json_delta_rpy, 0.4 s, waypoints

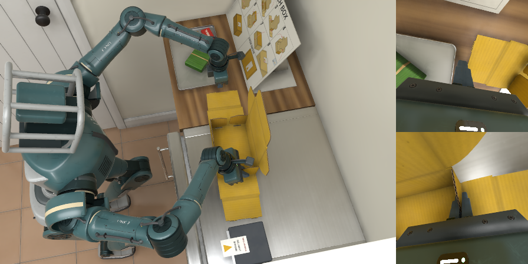R 578 -131 20, 53 -4 -85, -7 -100 0, 2. L 567 238 33, 4 -1 -100, -5 -100 1, 0. Base. Camera 373 -557 1262, 5 44 -89, 98 -18 -3

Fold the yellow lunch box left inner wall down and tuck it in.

{"right": {"position": {"x": -1.4, "y": -4.3, "z": -29.3}, "rotation": {"roll": -1.0, "pitch": -0.8, "yaw": -0.6}, "grip": 0.00}, "left": {"position": {"x": 5.5, "y": -5.4, "z": -26.2}, "rotation": {"roll": 0.0, "pitch": 1.0, "yaw": -0.9}}}
